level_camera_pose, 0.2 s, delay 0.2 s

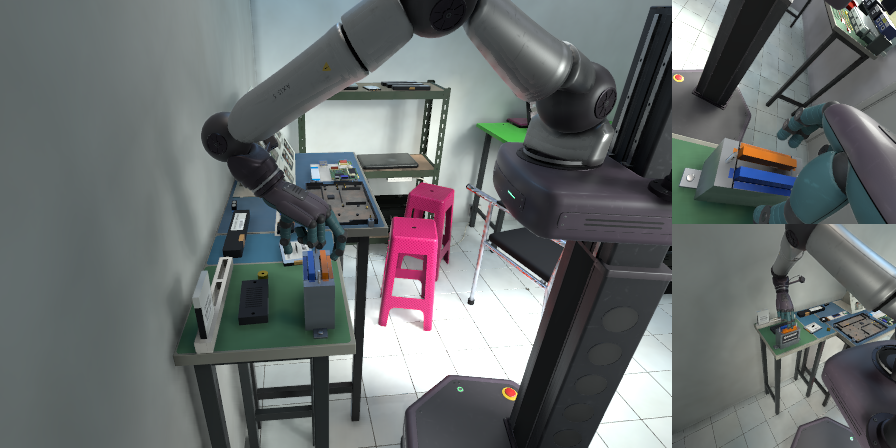R -39 368 599, 7 100 1, 98 -7 -21, 71, tips 16 2 124, 24 87 126, 7 87 125, -10 40 66, -21 39 59. Base. Camera 502, 0 47 88, 100 -1 0
R490592400507600501598493479071t500500500i500500500m500500500r500500500l500500500 B500500500

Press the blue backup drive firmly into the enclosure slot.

R485594401503600500577498437067t499504500r500500499l501499500
